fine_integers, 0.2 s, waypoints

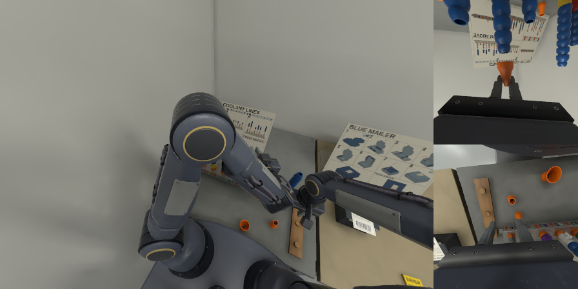R 321 -165 152, 0 0 -100, 0 100 0, 45. L 444 39 283, 86 44 -24, -42 90 16, 13. Base. Camera 44 30 742, 60 27 -75, 40 -92 0
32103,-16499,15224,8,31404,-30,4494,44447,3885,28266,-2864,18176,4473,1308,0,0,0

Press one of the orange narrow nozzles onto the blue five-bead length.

32119,-16505,15216,9,31398,-47,4494,44459,3963,26737,-2859,18276,4480,0,14,5,4
